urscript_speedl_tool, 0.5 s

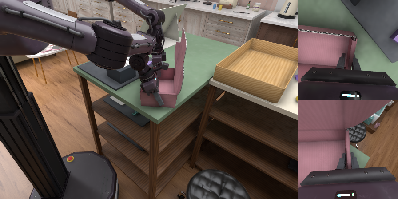R 59 511 649, 46 88 -15, -8 -12 -99, 15. L 60 504 883, 14 99 1, 5 -2 100, 18. Base. Camera 544, 1 61 79, 100 -1 0

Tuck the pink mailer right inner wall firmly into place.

speedl(in_tool([-0.009, -0.005, 0.030, 0.03, 0.07, 0.09]), a=5) # right
rq_move(229) # right
speedl(in_tool([-0.017, 0.008, -0.001, 0.01, 0.00, 0.06]), a=5) # left
rq_move(172) # left
set_base([0.000, 0.000, 0.000])
